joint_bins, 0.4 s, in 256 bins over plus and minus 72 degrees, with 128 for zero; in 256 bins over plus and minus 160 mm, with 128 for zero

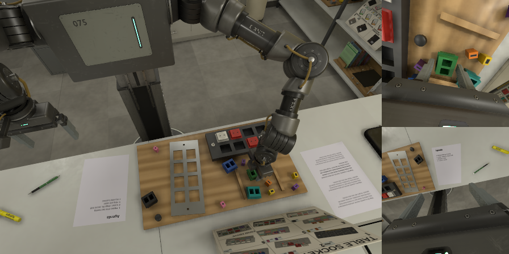R joints 123 33 -102 140 -72 22 -162, 367 -202 428, 0 0 -100, 0 -100 0, 110. L joints 71 51 -115 87 -50 -10 40, 452 424 50, 0 0 -100, 100 8 0, 54. Torso joints 850. Base. Camera 745 130 935, -54 7 -84, 20 98 -4

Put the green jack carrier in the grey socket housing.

128 128 128 128 128 128 128 255 128 128 128 127 128 128 128 74 128 128 128 128
